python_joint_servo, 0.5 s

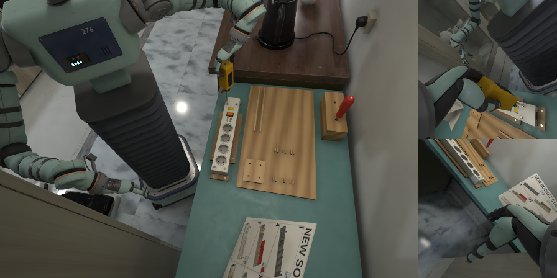R joints 34 28 -38 101 75 -82 12, 438 -51 109, 0 0 -100, 47 88 0, 81, tips 13 -10 103, 18 89 104, 3 90 105. L joints -35 61 43 127 145 -109 -27, 196 403 239, 0 1 -100, -28 96 0, 37, tips 13 -14 104, 18 -64 105, 3 -62 105. Torso joints 370. Base. Camera 769 163 819, -50 12 -86, 38 92 -9
right.servo_j([0.598, 0.496, -0.664, 1.763, 1.303, -1.430, 0.213])
right.gripper.move(0.081)
right.move_thumb(0.013, -0.010, 0.103)
right.move_index(0.018, 0.089, 0.104)
right.move_middle(0.003, 0.090, 0.105)
left.servo_j([-0.614, 1.063, 0.752, 2.217, 2.530, -1.909, -0.468])
left.gripper.move(0.037)
left.move_thumb(0.013, -0.014, 0.104)
left.move_index(0.018, -0.064, 0.105)
left.move_middle(0.003, -0.062, 0.105)
torso.move(0.370)
base.move(0.000, 0.000, 0.000)

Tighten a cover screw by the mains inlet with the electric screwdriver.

right.servo_j([0.600, 0.495, -0.665, 1.763, 1.303, -1.431, 0.214])
left.servo_j([-0.611, 1.056, 0.741, 2.212, 2.520, -1.911, -0.475])
left.gripper.move(0.022)
left.move_thumb(0.014, -0.039, 0.098)
left.move_index(0.017, -0.046, 0.101)
left.move_middle(0.004, -0.056, 0.104)
